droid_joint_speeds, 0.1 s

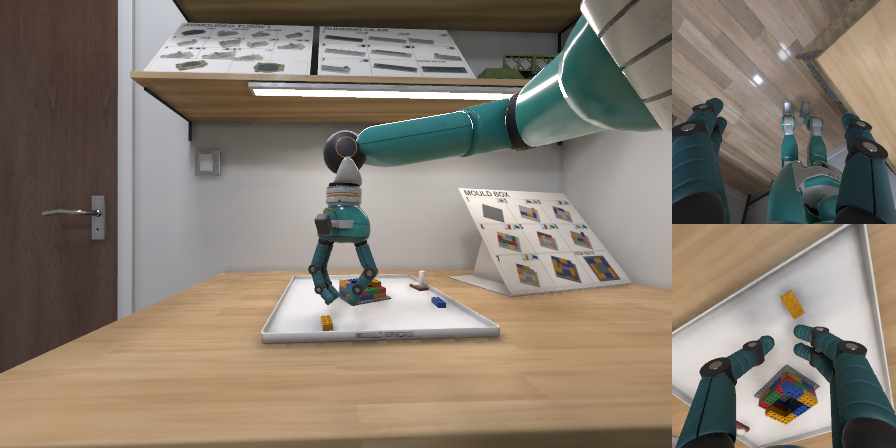R joints 92 101 -67 124 98 -79 24, 412 -341 46, 1 1 -100, 92 38 2, 21, tips 0 -19 145, 12 19 147, -12 18 147. L joints 138 69 -85 103 -63 95 -26, 470 156 220, 0 0 -100, 0 -100 0, 126, tips 0 75 145, 12 -74 147, -12 -74 147. Torso joints 385. Base. Head -46 0. Camera 158 -65 162, 70 -72 0, -72 -70 0

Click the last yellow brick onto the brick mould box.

[-0.04, -0.21, 0.08, 0.12, -0.04, -0.05, -1.13, 0.83, 0.000, 0.000, 0.000, 0.000, 0.000, 0.000, 0.000, 0.000, 0.000, 0.00, 0.00, 0.00, 0.00, 0.00, 0.00, 0.00, 0.00, 0.000, 0.000, 0.000, 0.000, 0.000, 0.000, 0.000, 0.000, 0.000, 0.000, 0.000, 0.000, 0.00, 0.00, 0.00]
